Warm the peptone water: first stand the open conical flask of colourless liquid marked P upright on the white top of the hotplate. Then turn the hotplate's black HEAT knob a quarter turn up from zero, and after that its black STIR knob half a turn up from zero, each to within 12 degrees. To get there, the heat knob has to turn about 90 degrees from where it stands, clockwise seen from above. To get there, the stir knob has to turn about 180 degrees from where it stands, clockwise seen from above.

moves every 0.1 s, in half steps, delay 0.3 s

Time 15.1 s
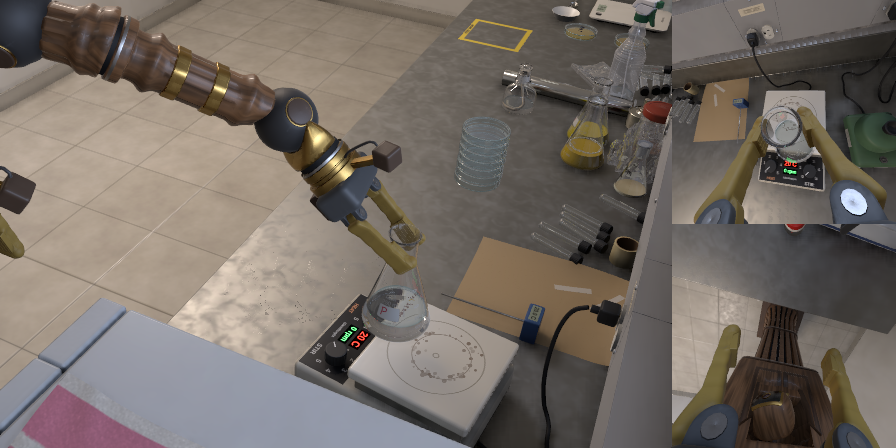C537 R416624381500600500457500410100e361562328 L535641418571568481475499403033e420577424

L507528500
hold
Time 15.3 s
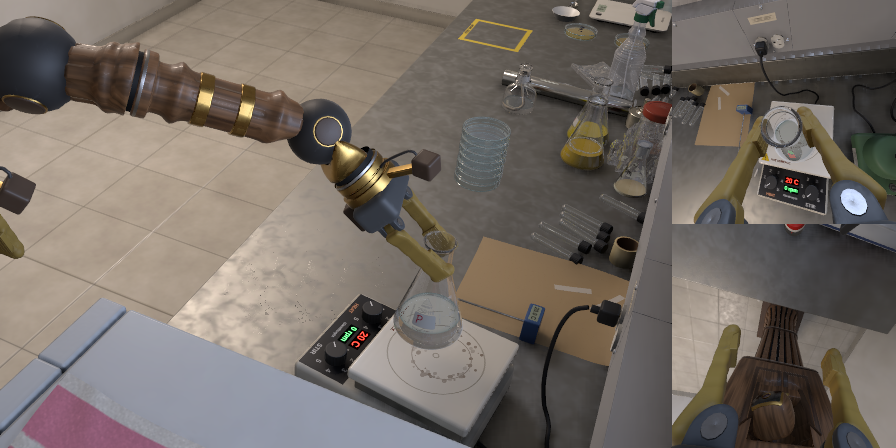C537 R417624381500600500457500410100e361562328 L543642416571569486481499402033e425588423

hold
hold
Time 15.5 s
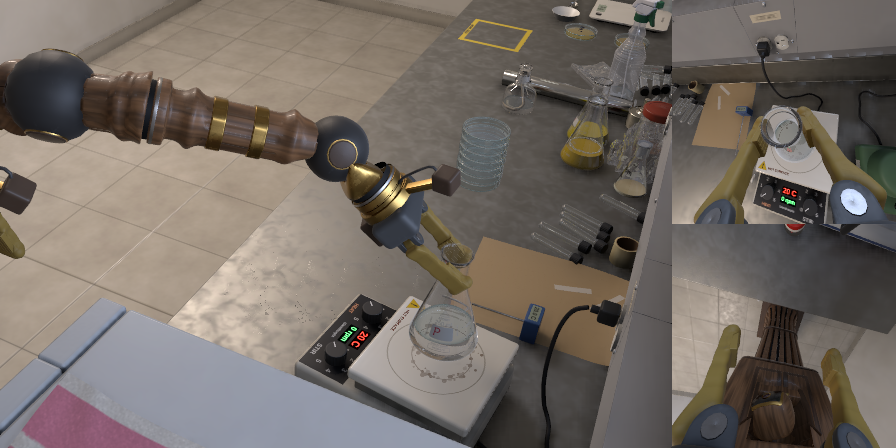C537 R417624381500600500457500410100e361562328 L545646415572569489485500401033e426593422

L488496508
hold
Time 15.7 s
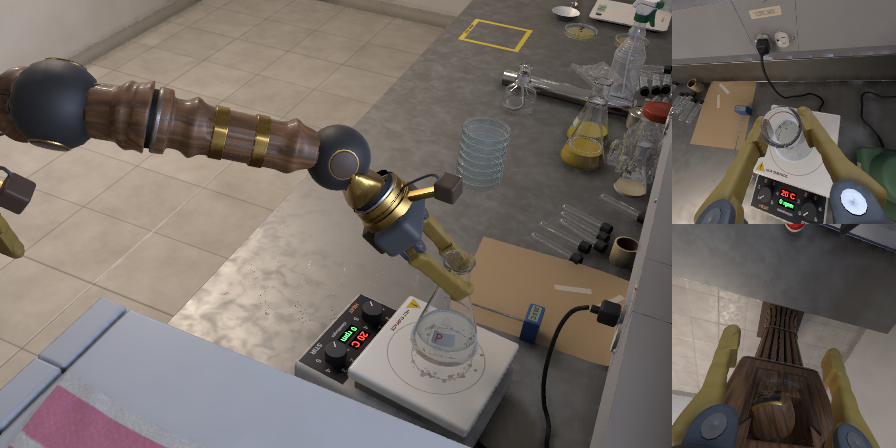C537 R416624381500600500457500410100e361562328 L545646415572569489485500401033e427593422

hold
L488504508
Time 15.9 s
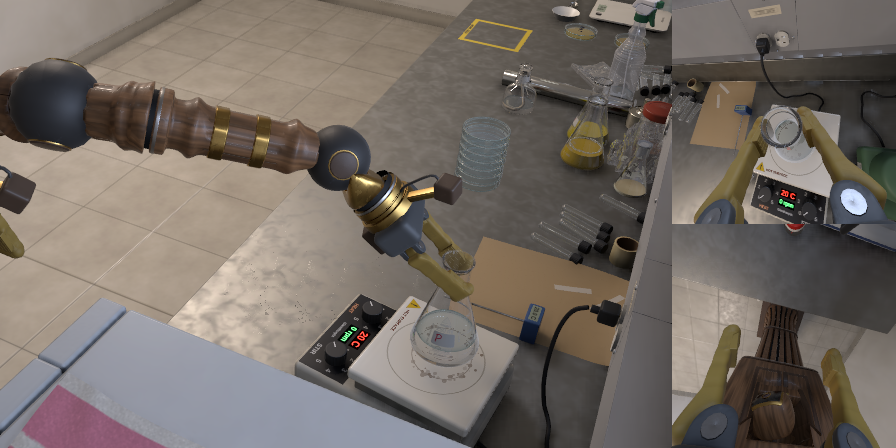C537 R416624381500600500457500410100e361562328 L545647415572569489485500401033e427593422

L488512508
L488516508
